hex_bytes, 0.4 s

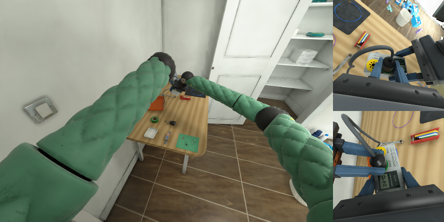R 69 487 876, -34 77 54, 92 39 3, 65. L 67 454 906, 61 77 -16, 3 -22 -97, 31. Camera 658, 0 62 78, 100 0 0

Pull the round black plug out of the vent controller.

80080080080080080080686B7FA7BB800800800FFF
